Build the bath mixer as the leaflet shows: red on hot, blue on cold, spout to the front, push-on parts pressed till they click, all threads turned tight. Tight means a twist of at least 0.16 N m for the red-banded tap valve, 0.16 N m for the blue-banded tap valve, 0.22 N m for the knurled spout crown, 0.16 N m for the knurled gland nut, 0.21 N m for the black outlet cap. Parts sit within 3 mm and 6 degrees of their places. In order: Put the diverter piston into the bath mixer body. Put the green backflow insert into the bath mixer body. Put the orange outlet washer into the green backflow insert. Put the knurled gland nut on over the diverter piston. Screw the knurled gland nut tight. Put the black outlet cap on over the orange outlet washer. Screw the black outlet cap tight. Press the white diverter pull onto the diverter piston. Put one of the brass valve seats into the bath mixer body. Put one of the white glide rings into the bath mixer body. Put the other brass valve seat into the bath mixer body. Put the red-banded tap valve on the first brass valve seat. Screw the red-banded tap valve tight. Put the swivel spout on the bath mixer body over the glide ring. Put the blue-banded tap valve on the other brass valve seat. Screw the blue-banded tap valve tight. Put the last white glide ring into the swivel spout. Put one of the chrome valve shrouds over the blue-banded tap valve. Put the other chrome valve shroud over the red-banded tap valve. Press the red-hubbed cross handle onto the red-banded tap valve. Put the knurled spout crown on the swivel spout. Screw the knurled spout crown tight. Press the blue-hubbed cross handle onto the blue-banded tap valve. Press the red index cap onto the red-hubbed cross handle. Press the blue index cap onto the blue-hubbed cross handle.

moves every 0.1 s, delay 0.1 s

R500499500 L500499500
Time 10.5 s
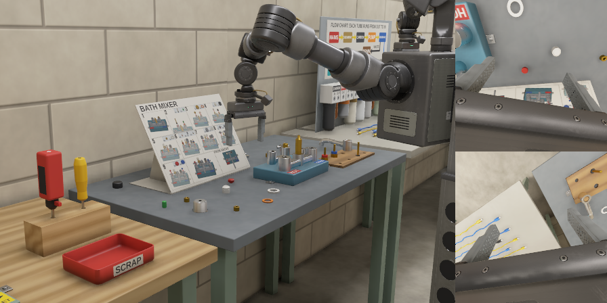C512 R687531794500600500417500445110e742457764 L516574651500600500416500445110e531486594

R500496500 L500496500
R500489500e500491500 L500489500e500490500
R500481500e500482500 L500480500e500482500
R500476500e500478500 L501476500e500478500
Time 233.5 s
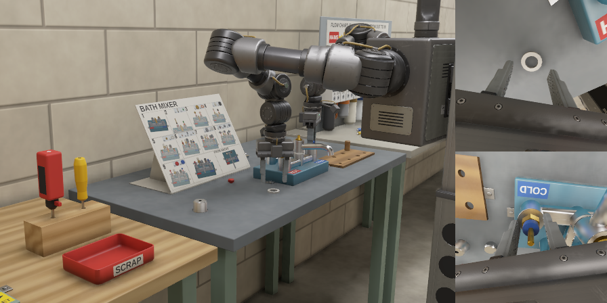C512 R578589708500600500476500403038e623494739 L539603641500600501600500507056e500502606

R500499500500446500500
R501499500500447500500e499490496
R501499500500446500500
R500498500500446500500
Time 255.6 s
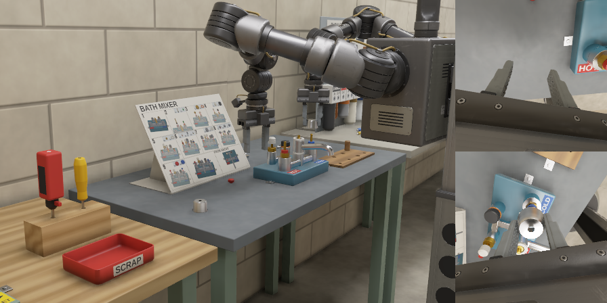C512 R578570708500600501599500489039e628479737 L525580647500600501585499553057e501485596

R500507500
hold
hold
hold
hold
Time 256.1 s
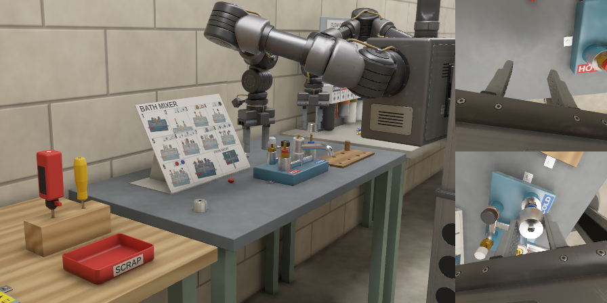C512 R578573708500600500599500489039e627481737 L525580648500600501585499553057e501485597

hold
L501499501
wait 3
R500499499
R500501499
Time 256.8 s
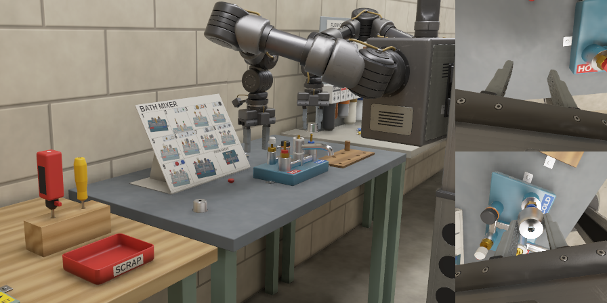C512 R578573708500600500599500489039e627481737 L525580648500600501585499553057e501485597

R500502499
R501503499
R501504500
R500505500
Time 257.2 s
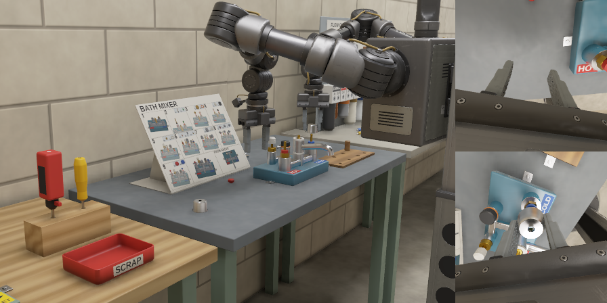C512 R578574707500600500599500489039e626482738 L525580648500600501585499553057e501485597

R500504500
R500504500
R500504500
R500505500
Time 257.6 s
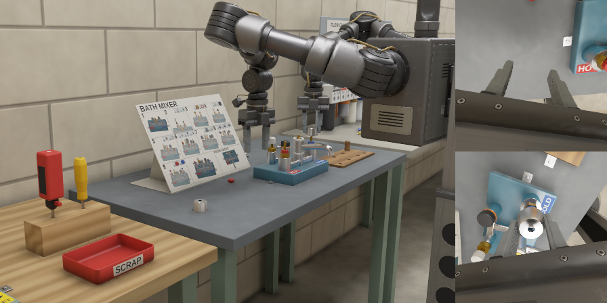C512 R578576708500600500599500489039e626484738 L525580648500600501585499553057e501485597

R500505500
R500504500
R500504500
R500504499
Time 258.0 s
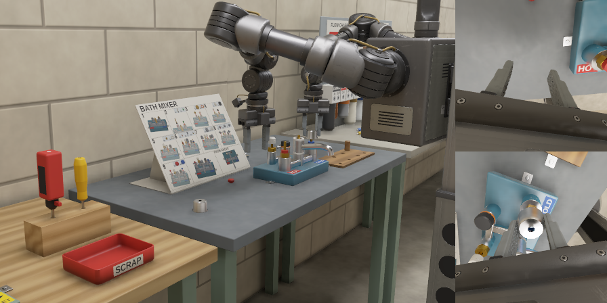C512 R578579708500600500599500489039e625486738 L525580648500600501585499553057e501485597

R500504499
R500503500
R500502500
R500502500
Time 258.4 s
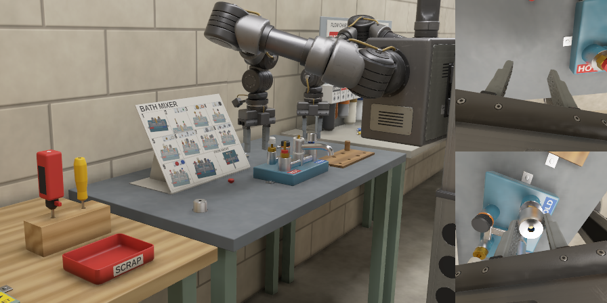C512 R578581708500600500599500489039e625487738 L525580648500600501585499553057e501485597

R501502500
R501502500
R500501500
R500500500
